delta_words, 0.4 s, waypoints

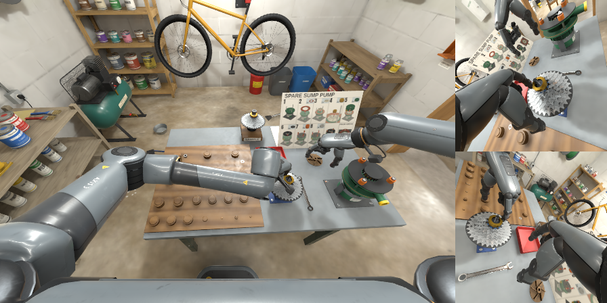R 358 498 376, 1 100 0, -80 1 61, 50, tips 16 1 124, 28 91 125, 6 44 75, -13 40 66. L 187 547 316, -1 100 0, -72 -1 -69, 51, tips 17 -1 123, 28 -93 124, 6 -44 75, -13 -41 67. Base. Head 0 50. Camera 706, 0 77 64, 100 0 0

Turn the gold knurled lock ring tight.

R right 2 near 1 tipaway 0 close 1t500501500i500500500m500500500r500500500 L right 27 up 1 near 21 cw 1 open 2t500500500i500496500m500500500r500500499 B500500498 E500500
